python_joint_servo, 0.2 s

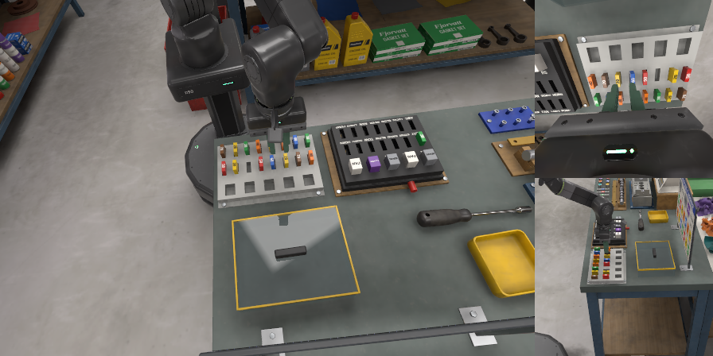R joints -24 40 86 0 54 30, 548 144 82, 0 1 -100, -12 -99 -1, 19. Torso joints 471. Base. Camera 926 81 588, -52 3 -86, 21 97 -9
arm.servo_j([-0.412, 0.704, 1.494, 0.007, 0.936, 0.527])
arm.gripper.move(0.019)
torso.move(0.471)
base.move(0.000, 0.000, 0.000)

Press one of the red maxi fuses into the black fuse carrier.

arm.servo_j([-0.349, 0.699, 1.544, 0.001, 0.895, 0.468])
